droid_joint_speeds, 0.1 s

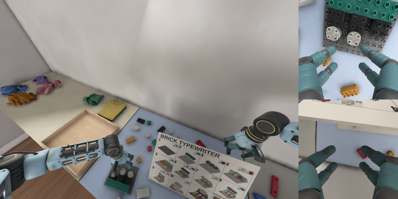R joints 73 100 -89 123 83 -75 -50, 332 -421 222, 0 0 -100, 28 96 0, 45, tips 19 -31 131, 19 30 131, -19 30 131, -19 -30 131. L joints 47 47 -87 112 56 -70 -27, 340 134 63, -4 -10 -99, 8 99 -10, 45, tips 19 31 131, 19 -31 131, -19 -30 131, -19 30 131. Torso joints 770. Base. Camera 136 -4 737, 74 -2 -67, -3 -100 0

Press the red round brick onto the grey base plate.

[0.01, 0.01, 0.01, 0.01, 0.01, -0.02, 0.00, 0.60, 0.000, 0.000, 0.000, 0.000, 0.000, 0.000, 0.000, 0.000, 0.000, 0.000, 0.000, 0.000, 0.07, -0.17, 0.09, -0.16, 0.08, -0.12, 0.69, 0.59, 0.000, 0.000, 0.000, 0.000, 0.000, 0.000, 0.000, 0.000, 0.000, 0.000, 0.000, 0.000, -0.008, 0.000, 0.000, 0.00]
